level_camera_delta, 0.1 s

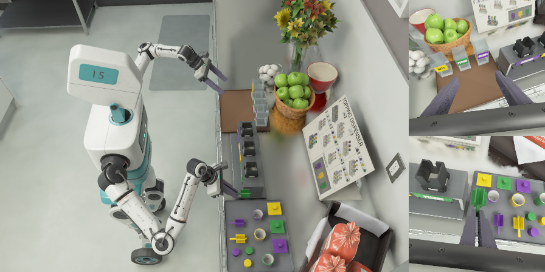R 80 1234 639, 57 82 0, 0 0 -100, 6. L 52 1140 1201, 70 70 -14, -20 0 -98, 85. Base. Camera 2283, -3 79 61, 100 4 0

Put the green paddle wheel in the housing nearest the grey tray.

R515458531500499500494 L500500500500500500500 B500500500
